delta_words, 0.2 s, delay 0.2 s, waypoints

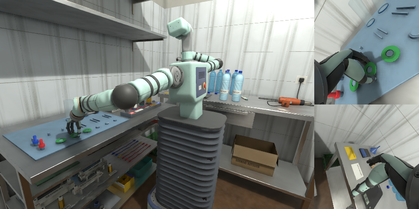R 245 79 1519, 0 100 1, 2 -1 100, 81, tips 13 -10 103, 18 89 104, 3 90 105. L -419 369 722, 0 100 0, 89 0 -45, 38, tips 13 -13 104, 20 -64 105, 6 -65 105. Base. Camera 393, 1 26 97, 100 -3 0

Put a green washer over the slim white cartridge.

R right 0 ccw 1 L up 10 close 14t500495499i500502500m500503499 B500500500
